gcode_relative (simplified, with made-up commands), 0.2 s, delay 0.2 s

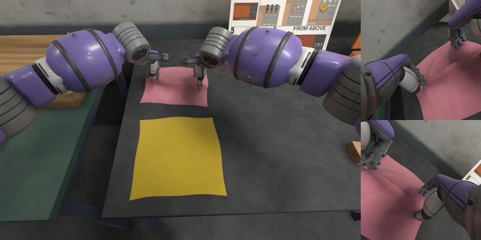R 663 -67 24, 2 0 -100, 100 7 2, 54, tips 15 12 124, 21 81 125, 4 81 125, -12 81 122. L 665 93 34, 1 0 -100, -99 11 -1, 0, tips 16 -35 124, 22 -48 125, 4 -47 123, -12 -47 122. Base. Head 0 54. Camera 171 0 445, 59 0 -81, 0 -100 0

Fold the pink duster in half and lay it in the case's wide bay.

T1 G91 G1 X0.0 Y-0.1 Z-2.1 A0.0 B0.0 C0.0 S54.2
